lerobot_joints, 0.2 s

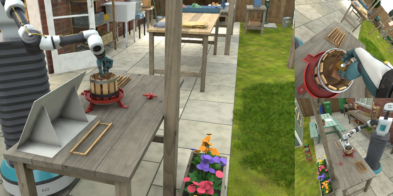R joints 10 56 83 86 -76 -58, 420 -479 960, -2 0 -100, 64 77 -1, 31, tips 15 25 124, 24 72 126, 6 69 126, -10 43 56, -22 42 51. Torso joints 461. Base. Camera 21 -2070 1509, 36 84 -40, 92 -39 -1
{"j1.pos": 9.8, "j2.pos": 56.2, "j3.pos": 83.1, "j4.pos": 86.1, "j5.pos": -76.2, "j6.pos": -57.8, "grip.pos": 32, "thumb_x.pos": 15.2, "thumb_y.pos": 24.7, "thumb_z.pos": 124.3, "index_x.pos": 23.5, "index_y.pos": 72.0, "index_z.pos": 125.8, "middle_x.pos": 6.4, "middle_y.pos": 69.1, "middle_z.pos": 125.6, "ring_x.pos": -10.4, "ring_y.pos": 42.8, "ring_z.pos": 55.8, "little_x.pos": -22.2, "little_y.pos": 41.6, "little_z.pos": 50.7, "t1.pos": 460.9, "forward.pos": 0.0, "left.pos": 0.0, "turn_left.pos": 0.0}

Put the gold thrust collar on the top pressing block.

{"j1.pos": 9.7, "j2.pos": 56.3, "j3.pos": 83.1, "j4.pos": 86.2, "j5.pos": -76.2, "j6.pos": -57.8, "grip.pos": 40, "thumb_x.pos": 16.2, "thumb_y.pos": 19.7, "thumb_z.pos": 124.3, "index_x.pos": 23.5, "index_y.pos": 77.0, "index_z.pos": 125.8, "middle_x.pos": 6.4, "middle_y.pos": 74.1, "middle_z.pos": 125.6, "ring_x.pos": -10.5, "ring_y.pos": 42.9, "ring_z.pos": 55.7, "little_x.pos": -21.8, "little_y.pos": 41.6, "little_z.pos": 50.5, "t1.pos": 460.9, "forward.pos": -0.1, "left.pos": 0.0, "turn_left.pos": 0.0}
